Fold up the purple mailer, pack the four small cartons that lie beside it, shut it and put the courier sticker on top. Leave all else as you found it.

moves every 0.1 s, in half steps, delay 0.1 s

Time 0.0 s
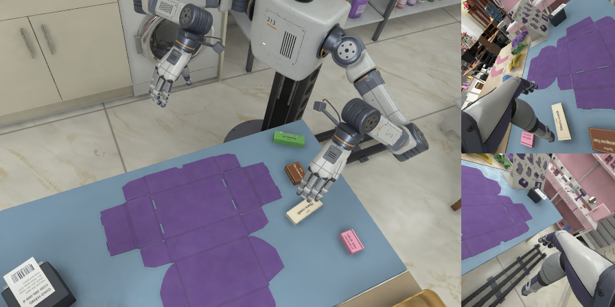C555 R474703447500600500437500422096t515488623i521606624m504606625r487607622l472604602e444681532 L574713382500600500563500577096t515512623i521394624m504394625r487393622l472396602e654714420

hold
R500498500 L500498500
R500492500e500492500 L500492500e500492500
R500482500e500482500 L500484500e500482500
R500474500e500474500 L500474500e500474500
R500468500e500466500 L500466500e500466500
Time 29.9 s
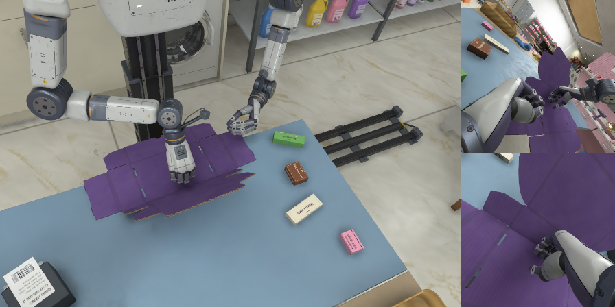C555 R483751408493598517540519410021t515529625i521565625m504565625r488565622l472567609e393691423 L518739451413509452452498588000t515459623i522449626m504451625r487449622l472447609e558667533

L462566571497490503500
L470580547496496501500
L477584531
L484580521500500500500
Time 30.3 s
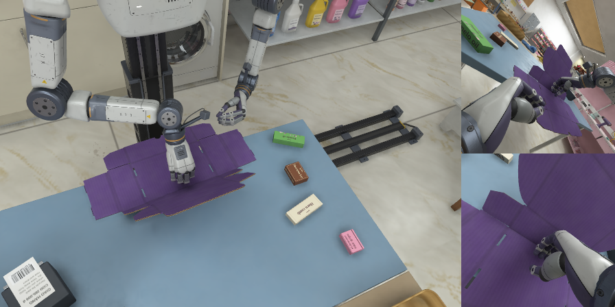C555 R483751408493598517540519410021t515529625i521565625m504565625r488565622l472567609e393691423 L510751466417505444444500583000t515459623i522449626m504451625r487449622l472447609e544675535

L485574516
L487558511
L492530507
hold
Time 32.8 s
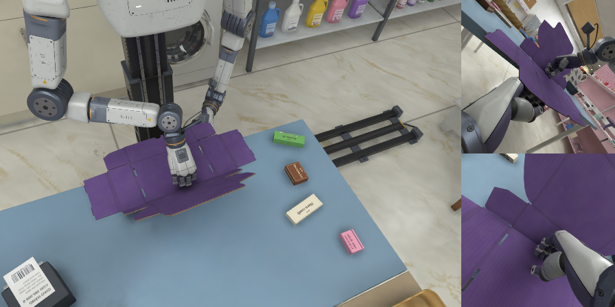C555 R484754407493599516544517412018t515529625i520561624m504562624r488565622l472567609e394691423 L482763456420505441441501581000t515458624i521449626m504451625r487449622l472447609e522688523

Ri501509503 L483460495490486453500
Ri502510503m500506502 L480466492491484450500
Ri502511503 L480470486495484449500
Ri502512503 L481470481499486449500
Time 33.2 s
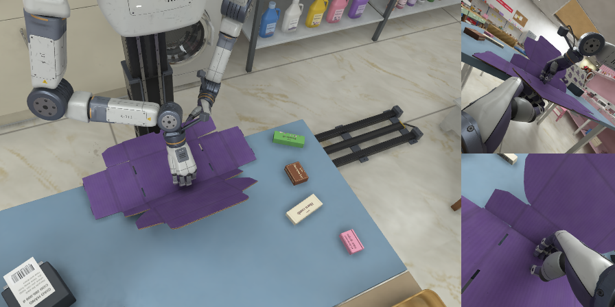C555 R484753407493599515543517411018t515529625i520560624m504563624r488565622l472567609e393691423 L480756455430524433437523574000t514459624i521449626m504451625r487449622l472447609e519682535

Ri502512503m500506503 L484466474503488448500
Ri502513503 L485464465505490447500i500502499
Rt500498500 L489462457511496447500
Ri502513503 L492462448515502452500
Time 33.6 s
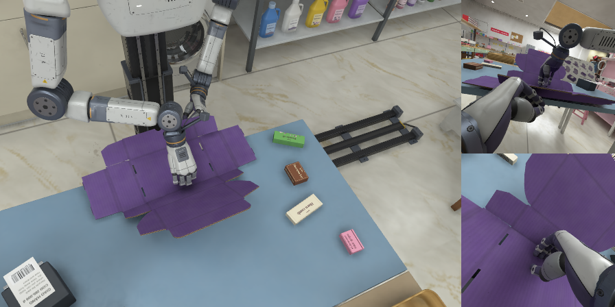C555 R484753407493599516544517412018t515530624i521562625m504565625r488565622l472567609e393691423 L478751452448546428442543569000t514459624i521449626m504452625r487449622l472447609e510676544

Ri502513502m500505502 L500466441517510458500
Rt500497500i502514502 L507470436513518466500
L516480437507526472500
Ri501514503 L521490439501532480500
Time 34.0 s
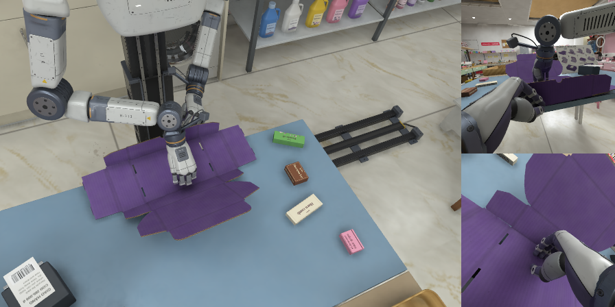C555 R484753407493599515544517412020t515529624i521563625m504565625r488565622l472567609e394691423 L477746442461567436460550577000t515459624i521449626m504451625r488452621l472447609e505672548

Rt500500501 L524500447497536484500
Rm500502502 L523504451493534487500
Rt500501500m500500501 L518506466495522491500
Ri501508502 L508506482497510497500
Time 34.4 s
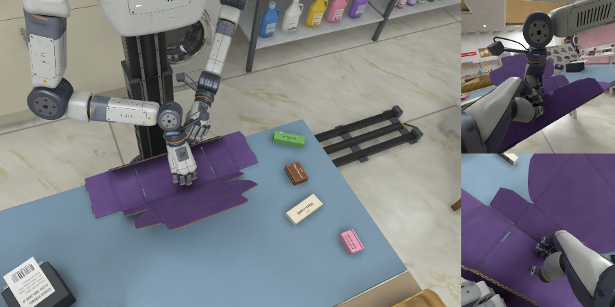C555 R484754408494599515544516412025t515528624i521568626m504568626r488565622l472567609e393691423 L480745434457571444481554582000t515459624i521449626m504451625r488452620l475450608e521677541

Ri501509502 L504504492
Ri501508501m500501500 Lr499496502
Rm500499500
hold
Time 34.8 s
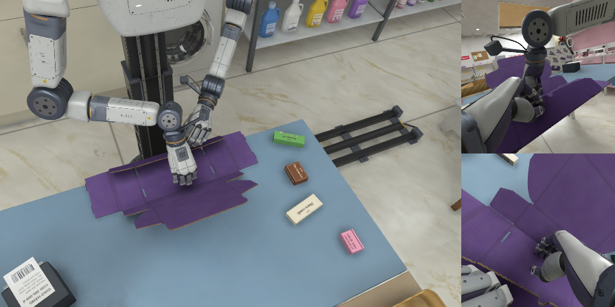C555 R484753408494599515544516412024t515529624i521567626m504567626r488565622l472567609e393691423 L481745432456571445488556582000t515459624i521449626m504451625r488453620l475450608e524678540

Ri500507501m500499500
Ri500507501m500499500
Ri500506501
Rm500499500
Ri501505502
Ri501504502 L503504497501498502500
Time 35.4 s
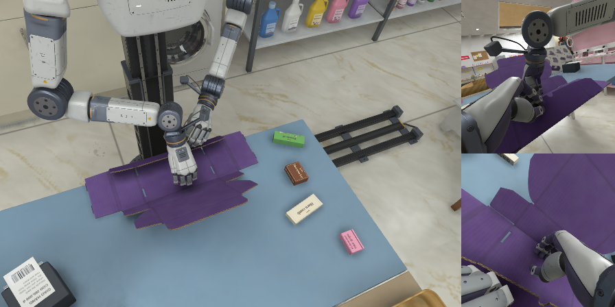C555 R485754407494599515544516412023t515529624i521567625m504565626r488565622l472567609e394691423 L481745432455571445488556582000t515459624i521449626m504451625r488453620l475450608e524678540

L493500515505482507500
Rt500497501i501507502m500503500r500503500l500503500 L483498536507466514500
R491520510 L479506554505462520500
R490520514t500495500i501512502m500506500r500505500l500505500 L483514559499464522500
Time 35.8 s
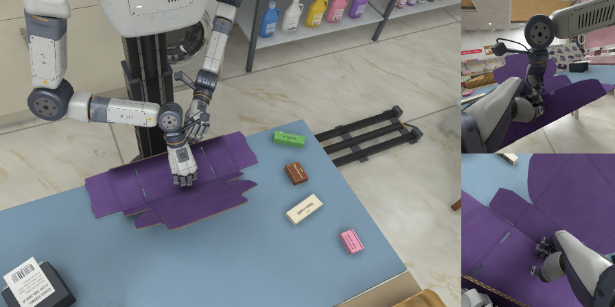C555 R485754407494599515544516412024t515527625i521565625m504566625r488567622l472569609e393691423 L479744437459570441472552581000t515459624i521449626m504451625r488450621l473447609e514675544

R490520514i501512501 L489526563490474527500
R490520514t500497500i500512501m500504500r500503500l500503500 L494530561487486528500t501497499i499503499e491500499
R491520512t500496500i500513500m500503500r500503500l500503500 L509526556493506511500e533500503
R489514512t500495500i500514500m500504500r500505500l500505500 L519516548503524490500e560490515
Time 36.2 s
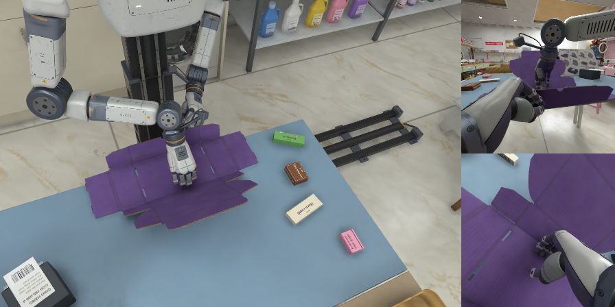C555 R484754409494599515544516412034t515523625i521572625m504571625r488571622l472573609e393691423 L477749449458559431452550572000t515458624i521449626m504451625r487449622l472447609e504672548

R489486517t500491500i501520500m500510500r500509500l500509500 L529508539511538473500i500503499
R488452519t500495500i501515500m500507500r500505500l500505500e490496495 L530504532516542462500
R489424517t501487500i500516498m500513500r500512500l501509500 L531500527519544457500
R485418518t501493500i499499500m500506500r500507500 L529500528519542457500
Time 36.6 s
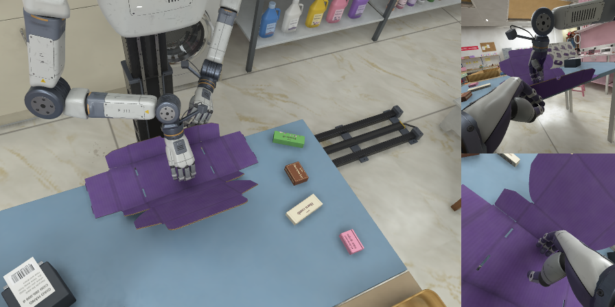C555 R482747412492598516544518412055t514515625i522590625m504580625r488579622l472581609e391691424 L482751457456573448482550585000t515458624i521449626m504451625r487449622l472447609e519669552

R467430527497500499500t500488500i499501501m500510500r500512500l500511498 L529500528518544455500
R451446535493500498500 L527500529516544456500
R434472541490500497500i500501500 L528500526517542458500
R426490543490500495500e420472520 L526502527519542457500
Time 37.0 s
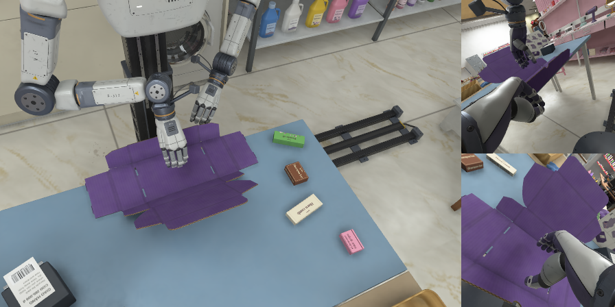C555 R475734417494599513544515411075t515502625i521593626m504591626r488592622l472594608e385689425 L489751464469590470523538590000t515458624i521449626m504451625r487449622l472447609e536663553

R421500545487500494500e414464520 L525502527519542457500
R426502541487500494500e422464519 L524502525518540460500
R452502528e450476514 L517502517512526474500
Re480490505 L509502507505512490500
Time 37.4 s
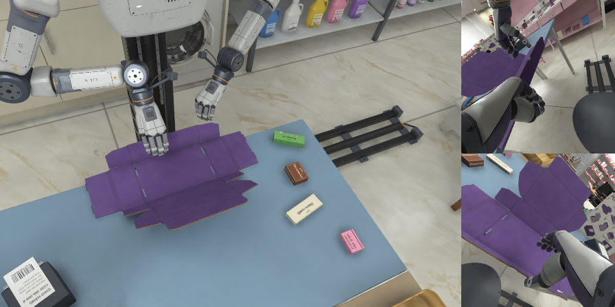C555 R461734425497600506544506411076t515501625i521593625m504592625r488593622l472594607e369683430 L494752469488598486553518583000t515458624i521449626m504451625r487449622l472447609e553659546

hold
R500502500
hold
L497500499
hold
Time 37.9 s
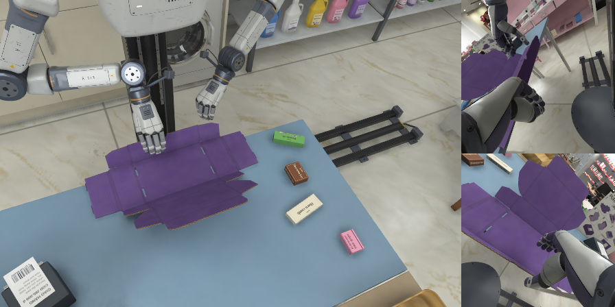C555 R459734426498600505544505411076t515501625i521593625m504592625r488593622l472594607e366681430 L495752471492599489558514580000t515458624i521449626m504451625r487449622l472447609e557658544

L497500499
L497500499
hold
hold
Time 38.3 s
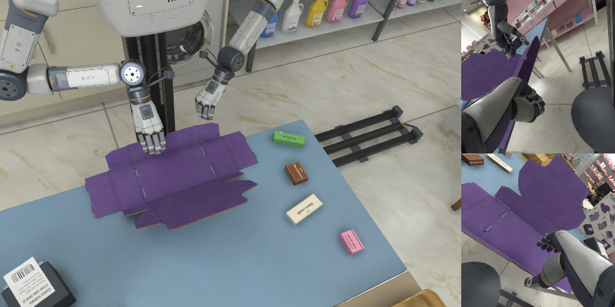C555 R459734426497600505544506411076t515501625i521593625m504592625r488593622l472594607e366681430 L495752470492599489558514581000t515458624i521449626m504451625r487449622l472447609e556658544

hold
R505532502500504500500t500499500m500501500l500501500 L503500497
R510562503500506500500 L505498496
R508584504500506500500 L506498494
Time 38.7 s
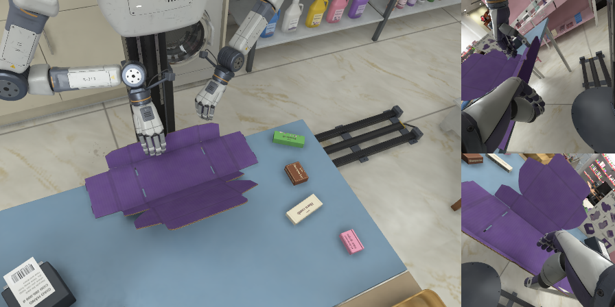C555 R459736426498600505544505410077t515501625i521593625m504592625r488593622l472594607e367682431 L495752470492599489558514581000t515458624i521449626m504451625r487449622l472447609e556659544

R504582501 L506498494
R500566500e511508500 L506498494500502500500t500498499
R500544500 L506496494
R500530500 L506496492
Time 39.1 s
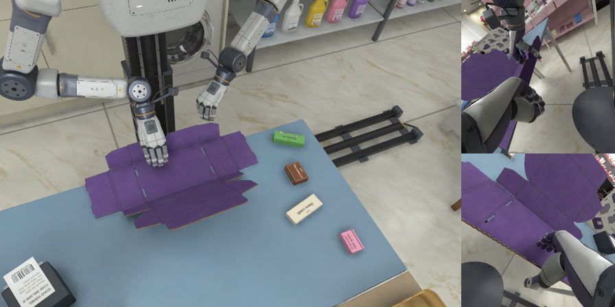C555 R460752426498600505541505409078t515500625i521593625m504593625r488593622l472593608e370684433 L496751469492599489558514580000t515459624i521449626m504451625r487449622l472447609e558658543

R500528500t500503500i500498500m500498500r500498500l500499500 L506498494
R498522501t501506500i500496500 L504498494
R497520499t501518500i500490501m501496501r500494500l500496501 L506498494500502500500
R499520496t502529498i500484500m501493500 L507498491
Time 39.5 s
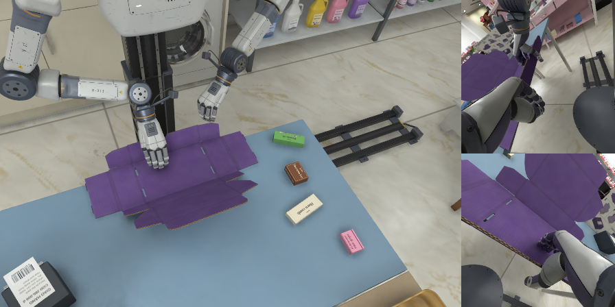C555 R461755426499600502541502409071t515505625i521591625m503590624r488591622l473589609e371684433 L497751468492599489558514580000t515459624i521449626m504451625r487449622l472447609e560658541

R501520496t501528497i500482500m501493500 L507498489
R497520499t501521495i500479498m501488499r500495500l499499499 L506496492
R496520501t500510497i500481499m500489500r500490500l499495499 L506496492
R496520501t500504498i501486499m500494500r500493500l499495500 L506496494500502500500
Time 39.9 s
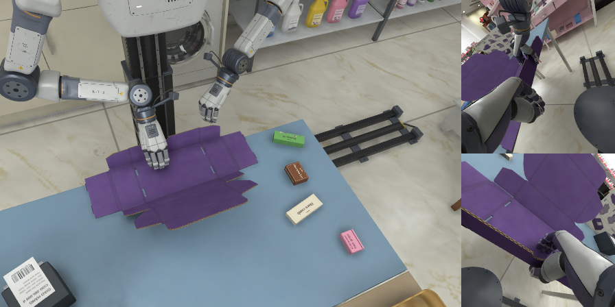C555 R462755424500600502541501409039t516527623i520584625m504579624r488584622l473583611e371685433 L498750466492599489559514579000t515459624i521449626m504451625r487449622l472447609e562658540

R496518499t500494501i501492500m500502501r500497500l500495499 L506496492t501497499
R497520499t499488501i501497500m500506501r500502500l500503499 L507496491
R497518499i501495501m500503501r500500499l500502499 L506496492
R497518499t499493500 L506496494500502500500
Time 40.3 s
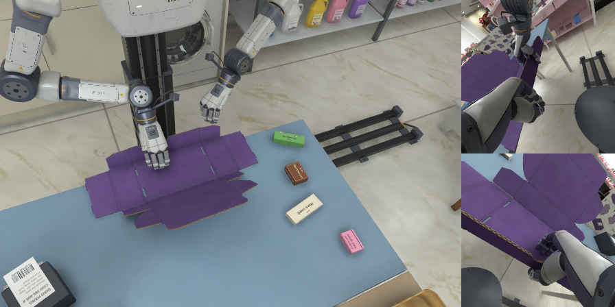C555 R462755423500600502541502409045t515518624i520581624m504576624r488580622l473580610e371685433 L499750465492599489560514579000t515459624i521449626m504451625r487449622l472447609e564658538

R497520499t500499500i501494501m500500501r500496500l500497500 L509498488
R497520499t501509500i501497501r500495500l500495500 L521498469500504500500
R497520499 L533498450499506503500
R497520499t501508499i501498500m500500501r500497500l500497500 L542496438499510503500
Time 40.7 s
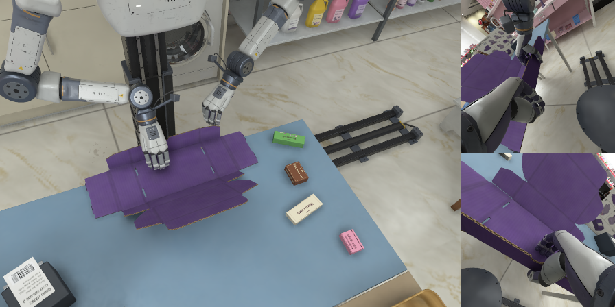C555 R462755422500600502541502409043t515519624i520578625m504575625r488575621l473577610e372685432 L502749461492599489562514578000t515459624i521449626m504451625r487449622l472447609e567658535

Rt500508499i501496500m500499500r500497500l500497500 L541496437499514503500
Rt500509498m500499500 L532496434499516503500
Rt500510498i501496500m500499500r500498500 L520498431497518503500
Rt500508499i501495501 L504496427496522506500
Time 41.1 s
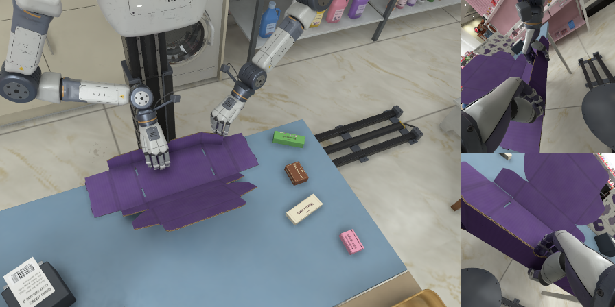C555 R463755422500600502541502409040t516521624i520578624m504574624r488572621l473574609e372685432 L509748449489599488568516571000t515459624i521449626m504451625r488453620l472447609e578656518

Rt499504500i501495501 L488494424494526508500
Rt499501500m500500501 L471492425493530511500
Rt499500500i501495501m500501501r500499500l500499500 L463492432491534512500t500497499
Rt499499500 L451496445493536511500
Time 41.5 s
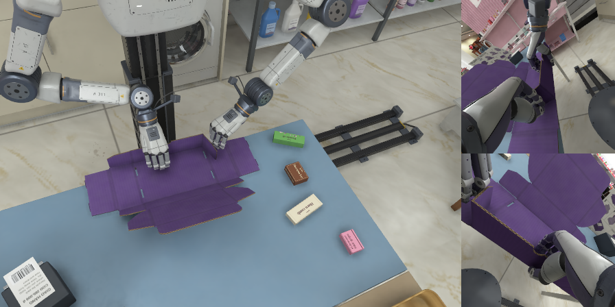C555 R463755422500600502541502409038t516523624i520580625m504573625r488571621l473573609e372685432 L506747435481597486579524557000t515459624i521449626m505452624r487449622l472447609e585653494

Ri501496500 L440498464495536510500
Rt499499500 L437500484498532507500
L439502501499526504500
Rt499500500i501497501 L445502511501520502500
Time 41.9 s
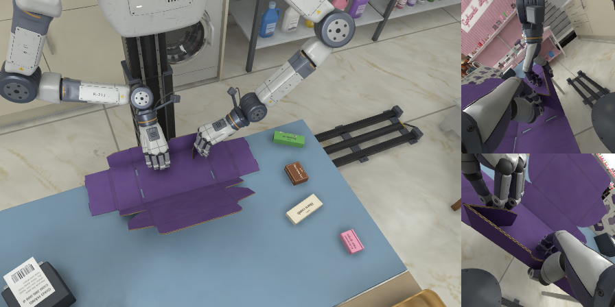C555 R463755421500600502541502409041t516521624i520579625m504573625r488570621l473573609e372685432 L495747429472595488588530536000t515459624i521449625m504451625r487449622l472447609e583651468

Rm500502501 L450502516501518502500
L470500511500512500500
L486500503
hold
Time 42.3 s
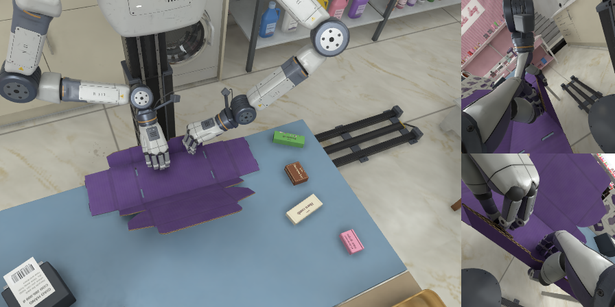C555 R463755422500600502541502409042t515520624i520580625m504574625r488570621l473573609e372685432 L487747431471595491591530527000t514460624i521451625m504451625r487449622l472447609e579652459

L496494501
L499466496
L507434489501498502500
L539426484498496507500i500501500
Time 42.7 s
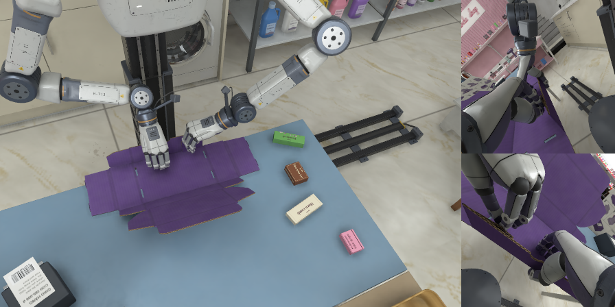C555 R463755422500600502541501409042t515520624i520580625m504574625r488570621l473573609e372685432 L486743431470595491591531526000t514459624i521450625m504451625r487449622l472447609e580651458

L573442485496494514500
L609472491493490522500i500502499
L630496494490488527500e536474576
L641510496490486527500i500502499e525502595
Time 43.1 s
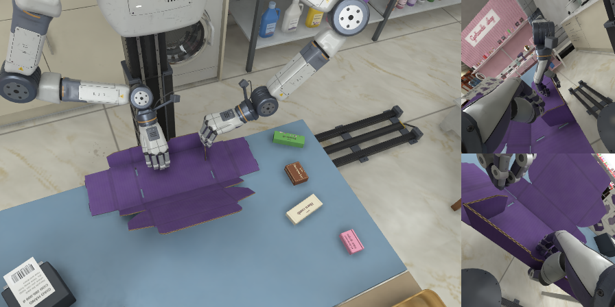C555 R463755422500600502541502409042t515520624i520580625m504573625r488570621l473573609e372685432 L502733428461591486586541530000t514459624i521449626m504451625r487449622l472447609e588638463

L640516495490488527500e513520589
L625526475493490522500e497530539
L603536450496494514500
L577542424498496507500
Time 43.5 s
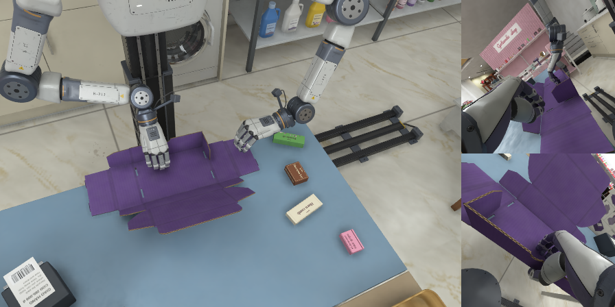C555 R463755422500600502541502409042t515520624i520580625m504574625r488570621l473573609e372685432 L525735427449583477576556533000t515459624i522449626m504451625r487449622l472447609e591640478

L556544412
L542546409
L530548411
L487546422i499503499
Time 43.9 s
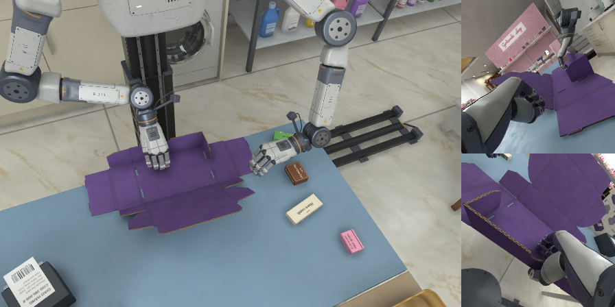C555 R463755422500600502541502409041t515520624i520580625m504573625r488570621l473573609e372685432 L539744408446581476574559533000t515459624i522449626m504451625r487449622l472447609e584650466

L449540440t501496500
L449526465
L480510486
Lt502495498
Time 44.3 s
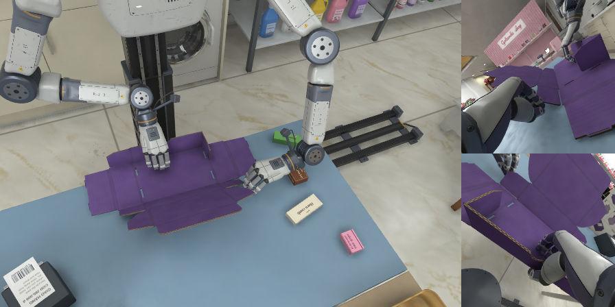C555 R463755422500600502541502409041t515520624i519580625m504573625r488570621l473573609e372685432 L533751398447581476574558534000t513461625i521454624m504451625r487449622l472447609e573658457

Lt502495498i501497501
hold
L484500503500498500500
L472492512500496500500t501495498
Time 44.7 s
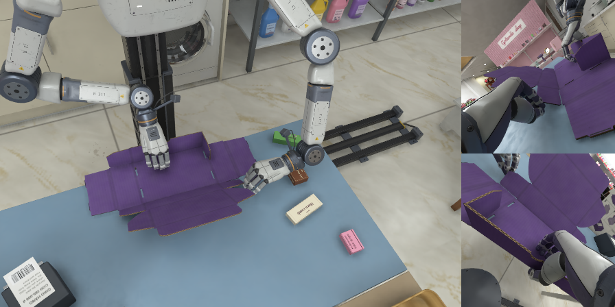C555 R463755422500600502541502409041t515520624i519580625m504573625r488570621l473573609e372685432 L533751398447581476574558534000t513462625i521454624m504451625r487449622l472447609e573658457

L456482524501490502500e532476531
L444470535499480503500e543472555
L433466539499468503500t502494498i501493502
Rt500501500 L418470533501458502500
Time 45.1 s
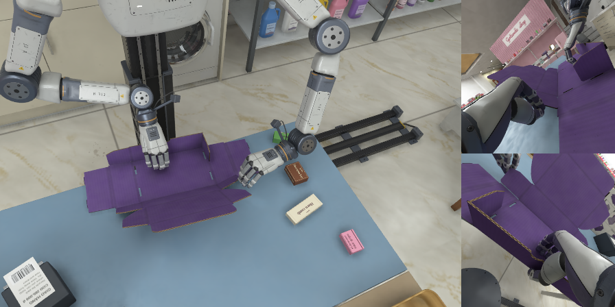C555 R463755422500600502541502409041t515519624i518578625m504573625r488570621l473573609e372685432 L528746403450581470570559541000t512464624i520458622m504452624r487449622l472447609e580654463

L411478513502452499500t502495498i501493503
L418482495503448497500t502496499
L432488488505452496500e460568601
L452494485507464495500
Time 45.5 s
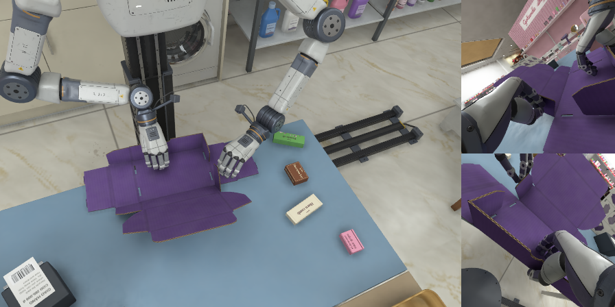C555 R462755422500600502541502409042t516519624i519578625m504573625r488570621l473573609e372685432 L511742404463582456553557563000t513460623i522450625m504450625r487449622l472447609e581659483

L464500481507472495500
L467500478505476496500i500500499
L467504478505476496500i500501500
L473508478505472496500
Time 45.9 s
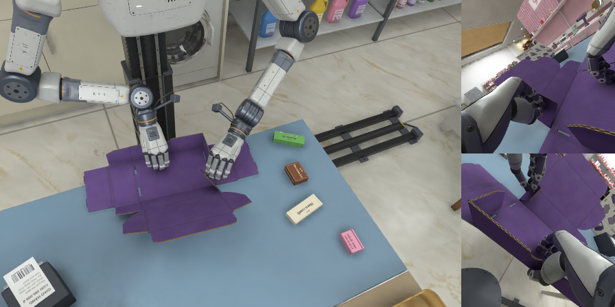C555 R463755422500600502541502409042t516519624i519578625m504573625r488570621l473573609e372685432 L503741400474585454541553575000t513460623i521451624m504450625r487449622l472447609e568674499

L482516479507468495500t501496499
L487520481509468495500t501496500e322552549
L493516486507478495500e387526521
Le453510506
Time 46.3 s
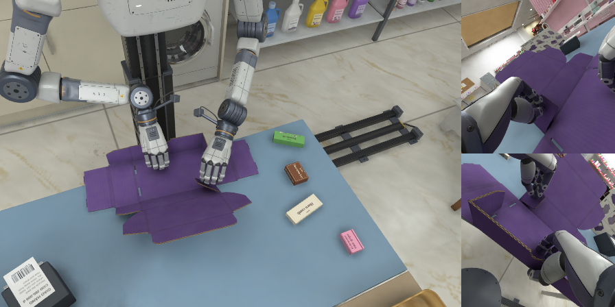C555 R462755422500600502541502409042t516519624i519578625m504573625r488570621l473573609e372685432 L500744396486588454526548584000t513460624i522451625m504450625r487449622l472447609e533689514

hold
L502494499
L498466505
L495436517499500503500t502496499i499501499
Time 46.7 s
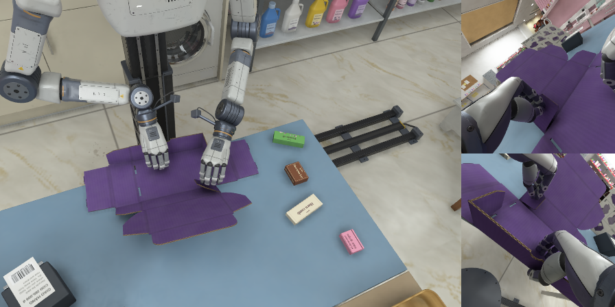C555 R463755422500600502541502409042t516519624i519578625m504573625r488570621l473573609e372685432 L500744396487588455525547585000t513459624i522450625m504450625r487449622l472447609e528690515

L507428538500494513500e478482559
L521438560500488523500e502468576
L540464581499480539500e549448584
L553488596498474547500
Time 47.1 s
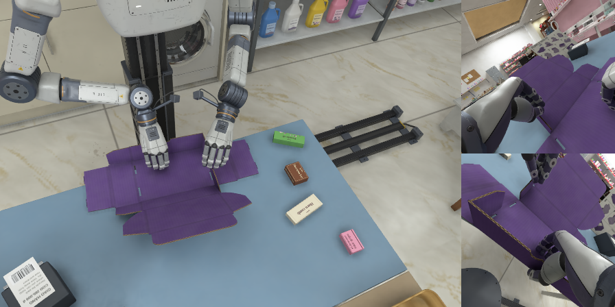C555 R462755422500600502541502409042t516519624i519578625m504573625r488570621l473573609e372685432 L501730405480586453514550585000t513459624i521450625m504450625r487449622l472447609e524686526

L560504602500472553500
L563508605501472555500i500503500
L565510606501470555500
L565510606501470555500
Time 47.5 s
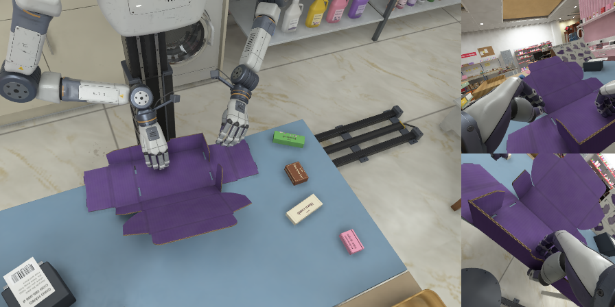C555 R462755422500600502541502409042t516519624i519578625m504573625r488570621l473573609e372685432 L512729426460575447480549585000t513459624i521449626m504450625r487449622l472447609e550669538

L559516600498472554500
L554526593498472554500i500502499
L551542584499472556500
L548556576499472556500t502497499i500501499
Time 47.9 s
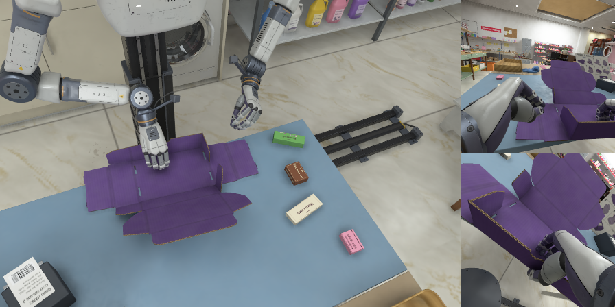C555 R462755422500600502541502409042t516519624i519578625m504573625r488570621l473573609e372685432 L523732446447556436447536576000t513460624i521451625m504450625r487449622l472447609e566655538

L548566568500472553500i500499500m500501500
L543574561500472553500t501497499
L536584547500474549500t501496499
L526594531499478539500
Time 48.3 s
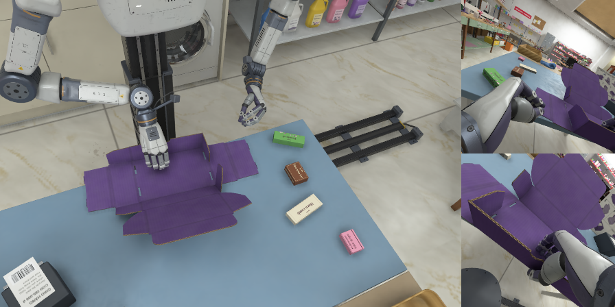C555 R462755422500600502541502409042t516519624i519578625m504573625r488570621l473573609e372685432 L531744459443534425424512564000t513461624i521452625m504450626r487449622l472447609e562660538

L513600506500486523500
L499596485501494510500t502497499
L495562480i500498500
L499526490
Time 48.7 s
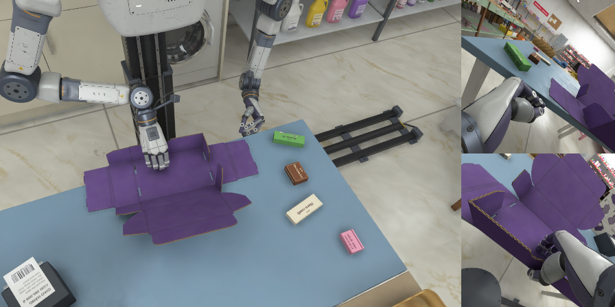C555 R462755422500600502541502409042t516519624i519578625m504573625r488570621l473573609e372685432 L533761460445525420418500557000t513461625i521452625m504450626r487449622l472447609e550675530

Lt501496499
hold
hold
hold
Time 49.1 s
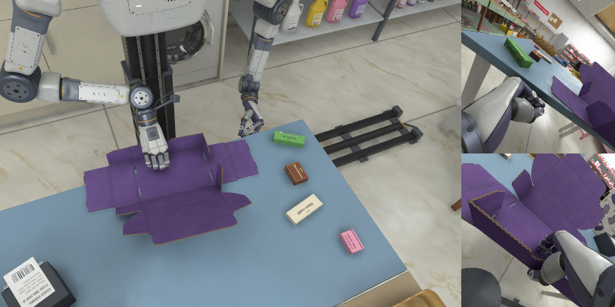C555 R463755422500600502541502409042t516519624i519578625m504573625r488570621l473573609e372685432 L533764459445526421418500557000t513461624i521452625m504450626r487449622l472447609e548677528

hold
L504504499
hold
L504502499
hold
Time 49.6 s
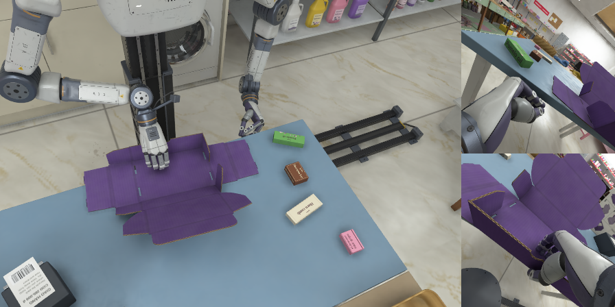C555 R462755422500600502541502409042t516519624i519578625m504573625r488570621l473573609e372685432 L533765459445526421418500557000t513461624i521452625m504450626r487449622l472447609e548677527

hold
hold
hold
hold
Lt501497499i501498500
hold
hold
Lt501496499i500498500
Li500498500
Li500498500
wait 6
L504466505
L505430509
L505410515
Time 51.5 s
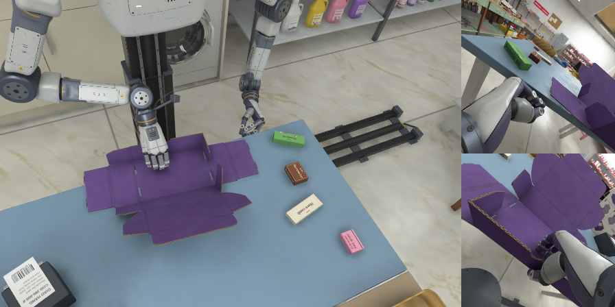C555 R463755422500600502541502409042t516519624i519578625m504573625r488570621l473573609e372685432 L534760460445526421418500557000t513461624i521452625m504450626r487449622l472447609e549676529

L504410511t501497499
L504412511
L506416504501500497500i501495501m500500499e550432522
L508444463508502482500t501498499m500499499r500498500l500498500
